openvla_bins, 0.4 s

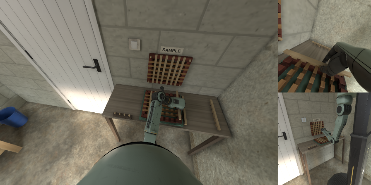R 320 107 847, 33 42 84, 93 -1 -36, 2, tips 19 41 149, 21 71 150, 8 54 76, -14 52 67. Base. Head 1 49. Camera 796, 0 -66 -76

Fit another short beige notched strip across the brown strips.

116 132 136 128 130 127 0 129 129 128 128 128 128 128 128 128 128 128 128 128 128 128 128 128
